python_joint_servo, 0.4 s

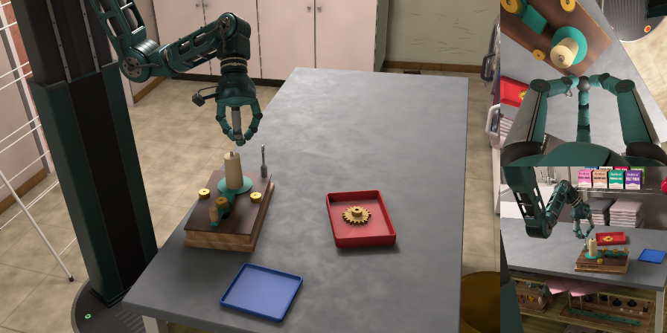R joints -24 11 106 -38 -99 -120, 446 87 160, 1 0 -100, -66 75 0, 19, tips 0 -18 152, 15 9 151, -15 9 151. Torso joints 821. Base. Camera 1246 -664 747, -61 59 -52, 73 68 -7
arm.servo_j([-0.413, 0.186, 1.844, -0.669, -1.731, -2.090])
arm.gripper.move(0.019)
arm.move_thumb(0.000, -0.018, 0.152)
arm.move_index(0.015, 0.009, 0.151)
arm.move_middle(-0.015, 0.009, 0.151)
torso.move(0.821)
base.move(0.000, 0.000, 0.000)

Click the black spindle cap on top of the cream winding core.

arm.servo_j([-0.268, 0.210, 1.889, -0.629, -1.716, -2.227])
arm.gripper.move(0.004)
arm.move_thumb(0.000, -0.010, 0.148)
arm.move_index(0.006, 0.004, 0.146)
arm.move_middle(-0.005, 0.002, 0.146)
